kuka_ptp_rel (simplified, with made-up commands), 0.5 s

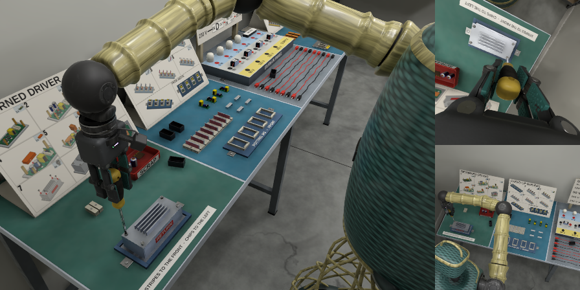R joints 105 -3 81 88 -74 -81 84, 618 312 214, -1 0 -100, -8 100 0, 31. Torso joints 638. Base. Camera 197 647 726, 37 -69 -62, -87 -49 3

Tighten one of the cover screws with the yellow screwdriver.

PTP_REL {A1 3.64, A2 -0.53, A3 -3.50, A4 0.28, A5 3.60, A6 3.53, A7 46.86}
GRIP(25.5)
